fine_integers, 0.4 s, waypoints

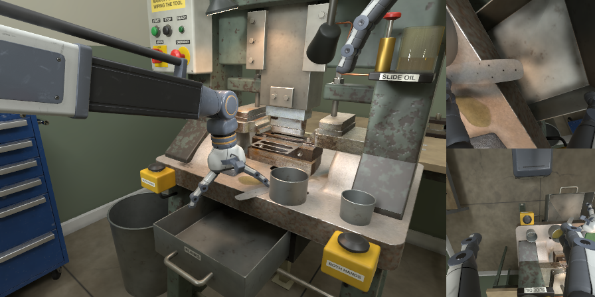R 589 -171 321, 0 0 -100, 0 100 0, 126, tips 0 -75 146, 12 74 147, -12 74 147. L 676 162 -18, 11 -7 -99, -86 50 -13, 126, tips 0 102 125, 12 -104 127, -12 -105 127. Camera 180 -207 329, 74 59 -33, 62 -78 0
58892,-17057,32090,-14,-31401,13,12610,0,-7487,14559,1152,7361,14675,-1151,7361,14675,67580,16167,-1819,-15337,26667,-1716,12610,0,10194,12547,1152,-10435,12699,-1152,-10491,12695

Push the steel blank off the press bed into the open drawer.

58895,-17058,32093,-20,-31411,18,12610,0,-7487,14559,1151,7361,14675,-1152,7361,14675,64567,16026,-1833,-15768,26436,-1575,12610,0,10206,12534,1151,-10129,12857,-1152,-10191,12895
